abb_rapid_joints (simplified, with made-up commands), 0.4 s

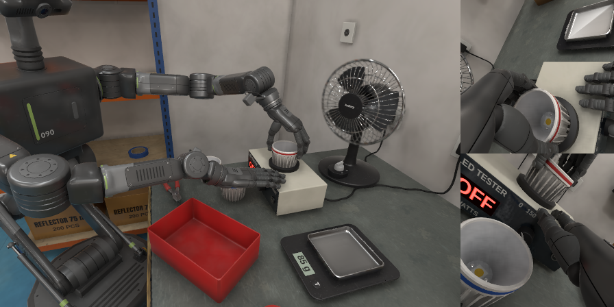R joints 85 -2 -90 59 -131 29 -146, 637 198 36, 26 26 -93, 64 67 37, 33, tips 55 104 74, 27 146 93, 4 157 98, -18 147 94, -40 123 84. L joints 90 44 -66 70 63 -70 23, 685 326 145, 1 1 -100, -100 1 -1, 78, tips 15 -1 124, 21 -94 125, 4 -93 125, -12 -91 122, -28 -95 107. Torso joints 186. Camera 889 -369 512, -44 77 -47, 87 50 1
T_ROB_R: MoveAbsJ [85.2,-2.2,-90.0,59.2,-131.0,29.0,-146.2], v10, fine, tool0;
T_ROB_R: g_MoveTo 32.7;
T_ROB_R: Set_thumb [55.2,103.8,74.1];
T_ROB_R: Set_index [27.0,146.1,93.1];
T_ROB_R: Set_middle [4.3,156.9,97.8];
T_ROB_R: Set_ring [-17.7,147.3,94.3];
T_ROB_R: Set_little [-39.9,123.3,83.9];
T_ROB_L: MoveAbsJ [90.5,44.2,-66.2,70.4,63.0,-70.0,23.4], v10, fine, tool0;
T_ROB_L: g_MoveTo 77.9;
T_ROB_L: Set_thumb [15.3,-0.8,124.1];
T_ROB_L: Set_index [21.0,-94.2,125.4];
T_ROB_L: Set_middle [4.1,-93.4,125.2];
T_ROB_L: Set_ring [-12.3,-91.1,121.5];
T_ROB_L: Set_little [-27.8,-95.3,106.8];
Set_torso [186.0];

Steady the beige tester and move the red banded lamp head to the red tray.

T_ROB_R: MoveAbsJ [85.9,-3.4,-91.5,56.9,-125.3,30.4,-149.8], v30, fine, tool0;
T_ROB_R: g_MoveTo 16.1;
T_ROB_R: Set_thumb [55.2,103.7,74.2];
T_ROB_R: Set_index [26.9,138.6,102.4];
T_ROB_R: Set_middle [5.2,145.8,109.6];
T_ROB_R: Set_ring [-16.7,139.1,103.6];
T_ROB_R: Set_little [-39.9,122.4,85.0];
T_ROB_L: MoveAbsJ [91.0,43.9,-66.0,69.8,63.2,-70.5,23.1], v10, fine, tool0;
T_ROB_L: g_MoveTo 58.2;
T_ROB_L: Set_thumb [20.2,-61.8,108.1];
T_ROB_L: Set_index [20.2,-59.6,122.3];
T_ROB_L: Set_middle [3.9,-74.9,123.3];
T_ROB_L: Set_ring [-12.4,-80.8,121.5];
T_ROB_L: Set_little [-27.9,-90.5,108.6];
